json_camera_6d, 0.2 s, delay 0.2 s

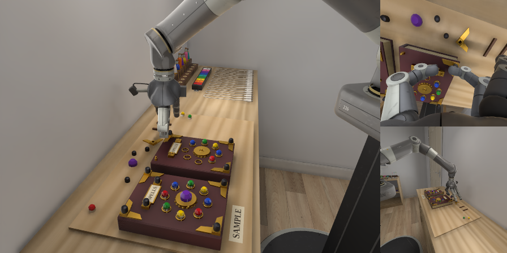R -79 14 845, -2 88 48, 0 -48 88, 20, tips 0 -23 158, 30 119 162, 0 21 160, -30 115 165. Base. Camera 502, 3 -88 -47
{"arm": {"position": [-0.079, 0.014, 0.845], "rotation": [-1.000, -0.020, -0.008, 0.003, -0.475, 0.880], "gripper": 0.020, "thumb": [0.000, -0.023, 0.158], "index": [0.030, 0.119, 0.162], "middle": [0.000, 0.021, 0.160], "ring": [-0.030, 0.115, 0.165]}, "base": [0.000, 0.000, 0.000]}

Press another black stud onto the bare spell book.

{"arm": {"position": [-0.135, 0.038, 0.864], "rotation": [-0.962, 0.109, -0.251, -0.272, -0.461, 0.845], "gripper": 0.021, "thumb": [0.000, -0.023, 0.157], "index": [0.030, 0.124, 0.157], "middle": [0.000, 0.021, 0.160], "ring": [-0.030, 0.124, 0.157]}, "base": [0.000, 0.000, 0.000]}
